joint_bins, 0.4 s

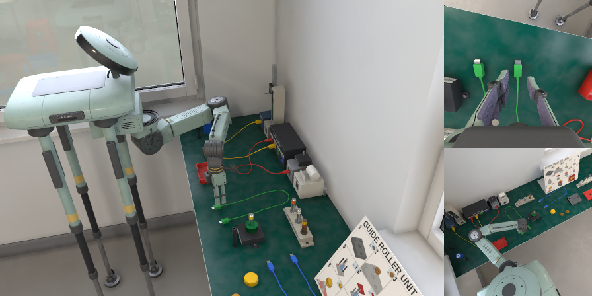R joints -24 95 82 132 -98 -93 61, 486 -236 60, 1 0 -100, -19 98 0, 34. Torso joints 612. Base. Camera 322 -1508 1175, 12 82 -56, 98 -19 -6

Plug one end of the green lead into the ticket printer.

128 119 143 129 143 134 130 73 128 128 128 128
